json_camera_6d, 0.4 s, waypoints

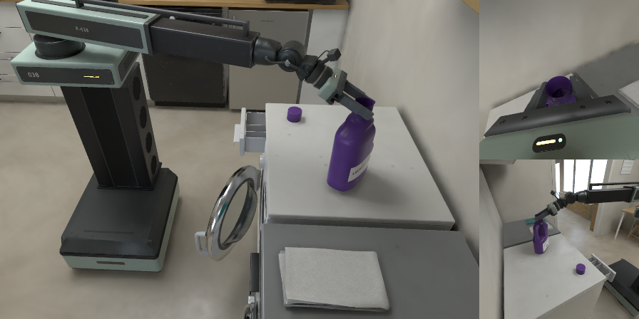R 354 -140 937, 84 54 9, -33 64 -69, 51. Camera 1656, 1 -73 -68
{"arm": {"position": [0.354, -0.140, 0.937], "rotation": [0.429, -0.552, -0.715, -0.334, 0.638, -0.693], "gripper": 0.051}}

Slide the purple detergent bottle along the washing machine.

{"arm": {"position": [0.278, -0.162, 0.954], "rotation": [0.427, -0.560, -0.710, -0.327, 0.636, -0.699], "gripper": 0.041}}
